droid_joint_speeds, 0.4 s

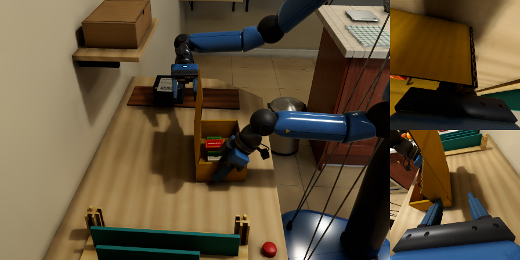R joints 15 37 48 57 -94 81, 644 -170 139, 10 84 -53, 99 -11 0, 59. L joints -12 6 87 -4 -60 7, 588 120 27, 55 -6 -83, 11 99 0, 18. Torso joints 831. Base. Camera 770 907 755, -12 -81 -57, -99 15 0

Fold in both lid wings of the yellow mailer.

[-0.08, -0.43, 0.75, 0.03, -0.11, 0.32, 0.37, 0.01, 0.00, 0.00, 0.01, 0.00, -0.02, 0.92, 0.000, 0.000, 0.000, 0.000]
